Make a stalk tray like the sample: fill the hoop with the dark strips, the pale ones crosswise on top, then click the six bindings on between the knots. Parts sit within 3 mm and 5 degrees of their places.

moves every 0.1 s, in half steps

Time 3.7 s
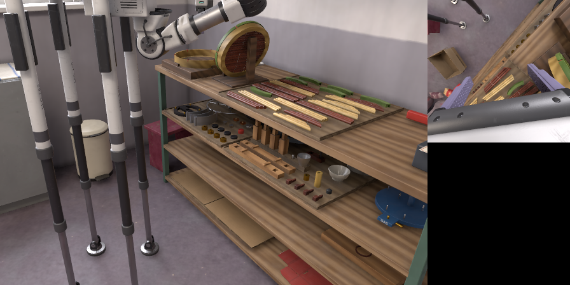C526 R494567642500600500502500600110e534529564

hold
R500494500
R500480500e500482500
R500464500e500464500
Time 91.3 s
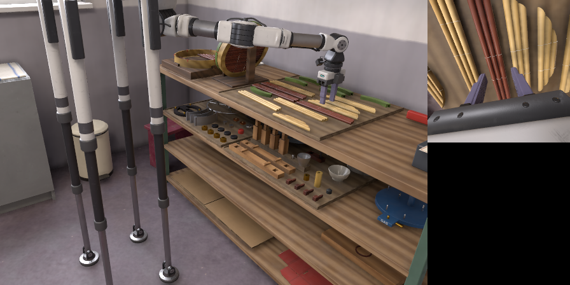C526 R620628592500600500582500558049e532559578

hold
R497514497
R491528495
R491538495
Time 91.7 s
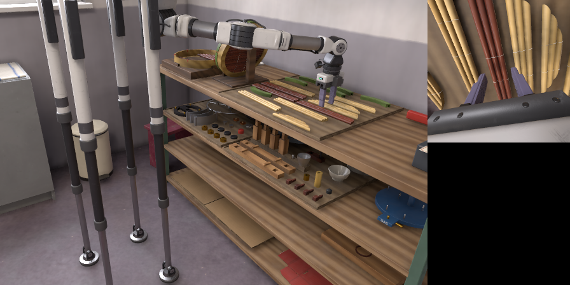C526 R619631591500600500582500558049e531560577

R497538497
R500532500
R501522502
R500510500
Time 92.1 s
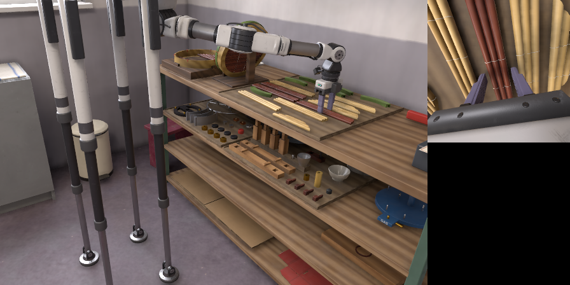C526 R619637591500600500582500558049e531563577

R500504500
hold
R500500500498500501480
hold
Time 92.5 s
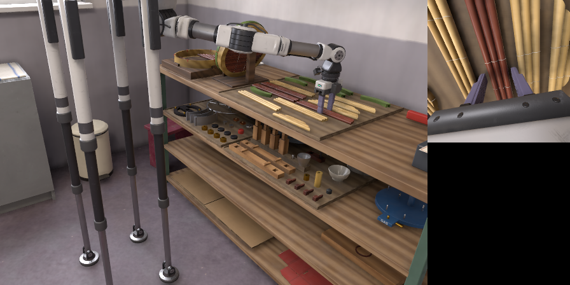C526 R619637591500600500582501558049e531563577

hold
hold
hold
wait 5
R498500501
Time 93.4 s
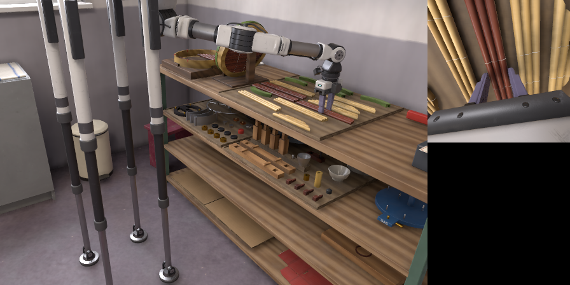C526 R619637591500600499582501558038e531563577

hold
hold
hold
R500488500
R500472500502500499500
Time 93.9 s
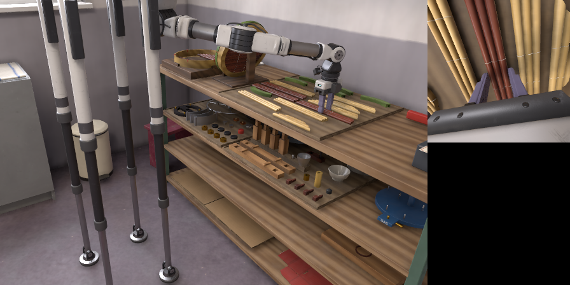C526 R618636591500600499582501558038e531563577

R500452500
R498440501
R495426509
R486420519
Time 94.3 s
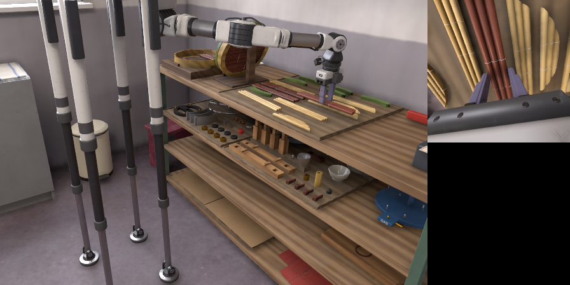C526 R618625591500600500582500558038e530557575

R468420543
R446430570
R431452589
R424474598
